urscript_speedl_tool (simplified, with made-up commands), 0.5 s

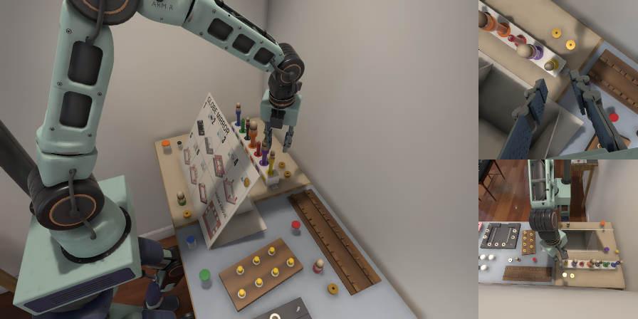R 115 509 588, 7 98 20, 95 0 -32, 39. Base. Camera 714, 0 70 71, 100 0 0

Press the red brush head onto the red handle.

speedl(in_tool([-0.185, 0.137, 0.028, -0.08, -0.13, 0.47]), a=5)
rq_move(184)
set_base([0.000, 0.000, 0.000])
